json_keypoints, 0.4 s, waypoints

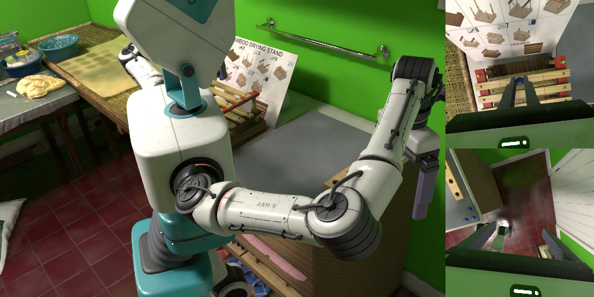R 439 -301 318, 0 0 -100, 0 -100 0, 128. L 284 639 224, 14 6 -99, 43 -90 1, 21. Base. Camera 1 -882 923, 13 82 -56, 96 -24 -13
{"right": {"points": [438.8, -300.8, 438.3, 438.9, -226.7, 318.4, 438.7, -374.7, 318.2]}, "left": {"points": [267.1, 632.2, 342.4, 293.2, 620.3, 224.1, 275.7, 657.5, 223.7]}, "base": [0.0, 0.0, 0.000]}

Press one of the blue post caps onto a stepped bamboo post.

{"right": {"points": [439.0, -300.7, 438.6, 439.0, -226.6, 318.6, 438.9, -374.6, 318.5]}, "left": {"points": [245.0, 728.0, 339.0, 266.7, 727.0, 220.5, 258.0, 745.0, 220.5]}}
